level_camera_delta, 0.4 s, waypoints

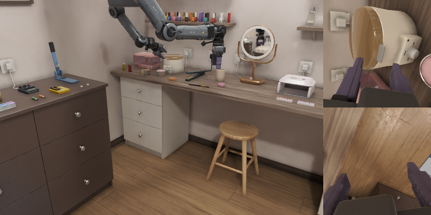R 340 369 1629, 0 100 0, 3 0 -100, 94. L 17 403 2183, 49 55 67, -33 84 -44, 45. Base. Camera 578, 0 37 93, 100 0 0

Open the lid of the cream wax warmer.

R500500500 L521530536504501496500 B500500500
